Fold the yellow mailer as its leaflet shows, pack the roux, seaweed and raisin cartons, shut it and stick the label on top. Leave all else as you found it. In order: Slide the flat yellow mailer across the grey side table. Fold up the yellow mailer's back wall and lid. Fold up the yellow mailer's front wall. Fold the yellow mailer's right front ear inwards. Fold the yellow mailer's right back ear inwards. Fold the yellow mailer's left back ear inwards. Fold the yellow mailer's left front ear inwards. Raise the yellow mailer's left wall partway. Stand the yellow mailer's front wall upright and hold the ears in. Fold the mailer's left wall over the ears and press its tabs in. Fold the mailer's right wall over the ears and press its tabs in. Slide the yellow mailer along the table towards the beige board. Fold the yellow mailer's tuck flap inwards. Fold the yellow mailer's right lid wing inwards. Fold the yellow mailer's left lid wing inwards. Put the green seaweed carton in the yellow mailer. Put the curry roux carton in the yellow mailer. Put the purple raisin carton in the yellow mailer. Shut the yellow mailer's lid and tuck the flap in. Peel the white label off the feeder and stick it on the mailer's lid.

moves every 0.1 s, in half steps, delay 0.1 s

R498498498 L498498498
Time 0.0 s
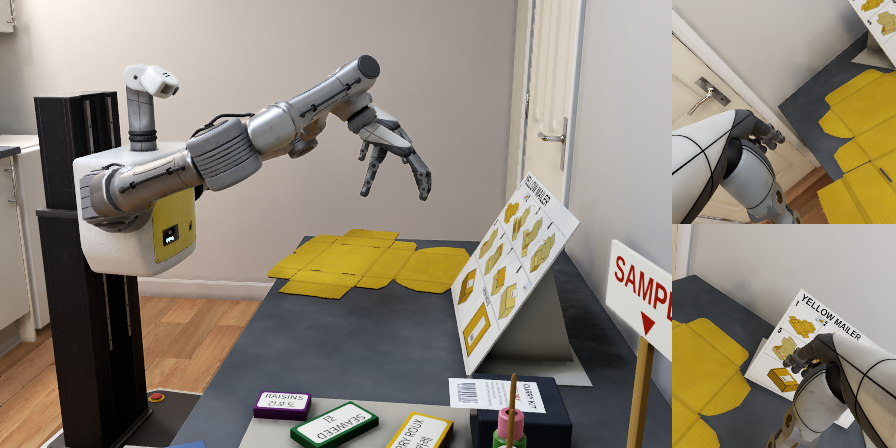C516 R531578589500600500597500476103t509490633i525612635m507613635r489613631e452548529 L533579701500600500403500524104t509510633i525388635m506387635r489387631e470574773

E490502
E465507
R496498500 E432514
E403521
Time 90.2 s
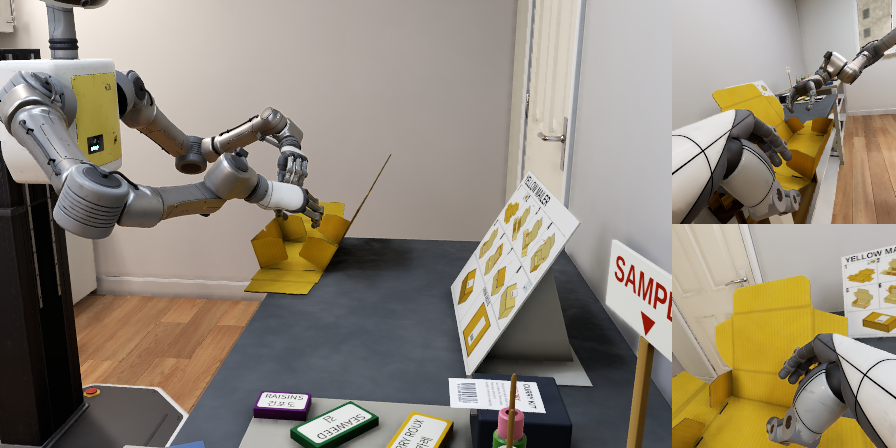C516 R478601631514563576599493487055t513519633i524589635m507590635r489592631e391574525 L463601712480584449445533577032t515471633i525425635m506422635r489421631e382589788

R509508487536492482500m500498500 L485488439510466513500t499504501i500499501m500500501r500501500
R510508489536492482500t500500501m500498500 L485488439509466511500t499500500m500501500r500502500
R510508489536492482500t500501500r500498500 L484494437508466507500t499503501m500502500e502528475
R512508488536492482500t501509499i499496500m500498500r500496500 L484502435506464504500i500501500r500502500e499550459
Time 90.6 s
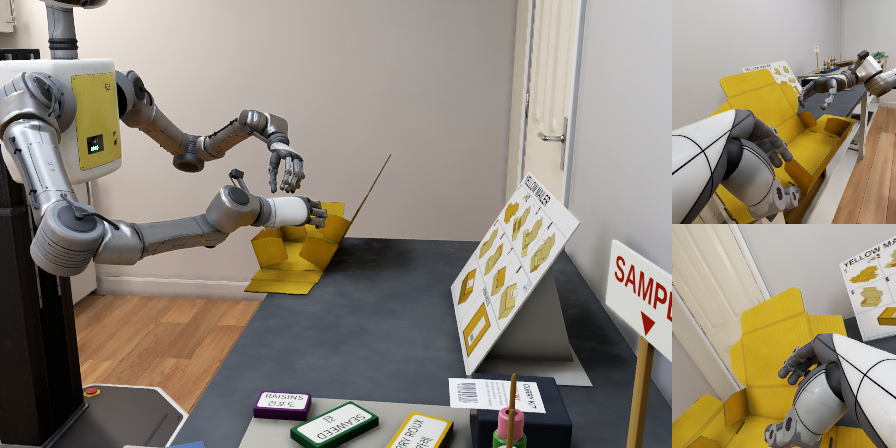C516 R480601629515540591598483491059t512513634i525589635m507589635r489590631e380591530 L461599699485586452425521562033t515473634i525424636m506422635r489423631e382591786

R511508491536492482500t500500499i500499500m500499500r500499500 L483514433503464497500t500499500i500502500m500501500e489572441
R511508491532494483500t500504500i500497500m500498500r500498500 L482524431500464491500t501493498i500505499m500502499r500501500e477588420
R506504495522496490500t500498500m500498500 L482526431500464489500t500499500i500501500m500501500r500501500e466596401
L480528432499464489500t500495499i500503499m500502499r500502500e459594387
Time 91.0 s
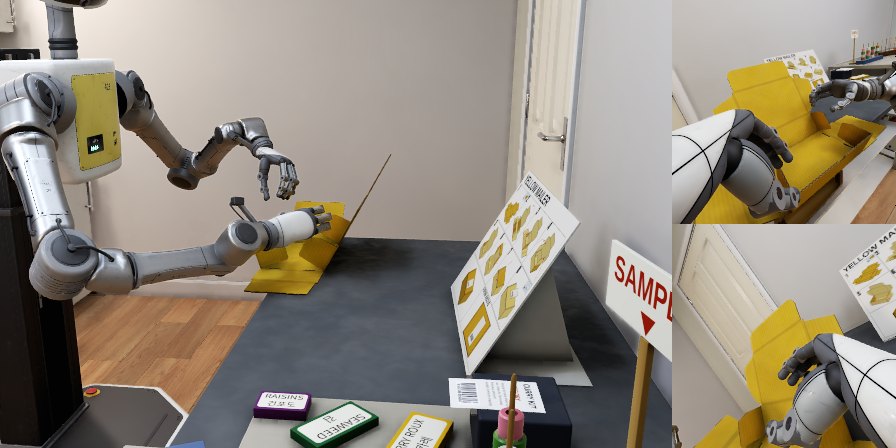C516 R483602627513518598596473492054t513517634i525587635m507588635r489587631e376601538 L458601686497587451413522544030t515472634i525426635m506424635r489425631e379603776

L484532437499468489500t499503501i500499500m500500501
L488536444499472489500t500500501i500502500m500503500r500503500
L496542462501482493500t500497500i500502500m500501500r500503500
L505546478501490497500t501483495i499509498m500505498r500505500
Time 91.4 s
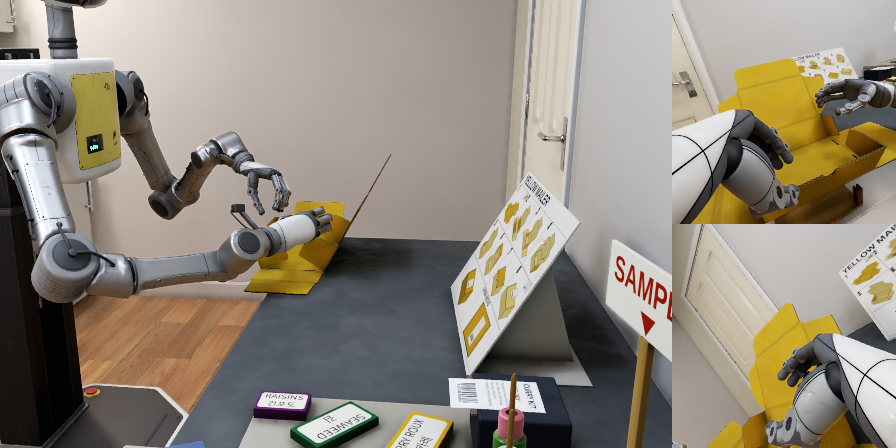C516 R483602627513514598596473492053t513516634i525586635m507586635r489586631e376602540 L456609672517586452407530520027t515471634i525428635m506427635r489427631e367622749

L511550491t500498500i500501500m500502500r500502500
L512548497t500501501i500501501m500503501r500502500
L507530501t498509502m500503501
Lt500493498i500504499m500502499
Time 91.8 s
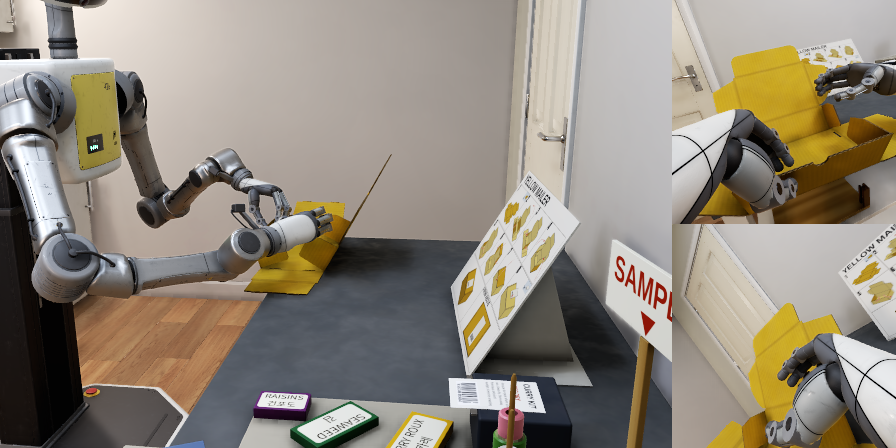C516 R483602627513514598596473491053t513516634i525586635m507586635r489586631e376602540 L459619670519586453406530517019t516466634i525431635m506430635r489431631e363624746

L498500501t502477492i499513496m500506498
Lt500499500i500502500m500502500r500502500
Lt499502501i500499501m500500501r500505500
Lt499495498i499504498m500502499
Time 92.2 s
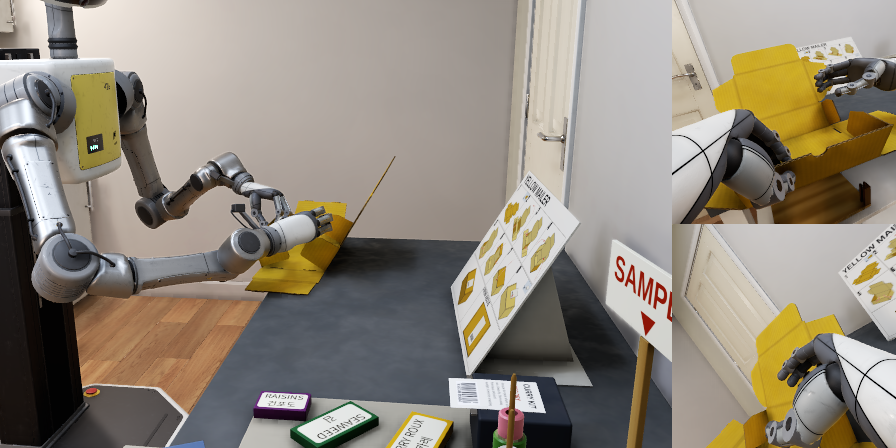C516 R483602627513514598596473491053t513516634i525586635m507586635r489586631e376602540 L459620670519586453406530517006t517458632i524437634m506434634r489432631e363624746

Lt502476490i498514494m500507497r500501500
Lt502479492i499512496r500501500
Lt498512504i501493502m500499502
Lt498502501i500499500m500498501r500503500
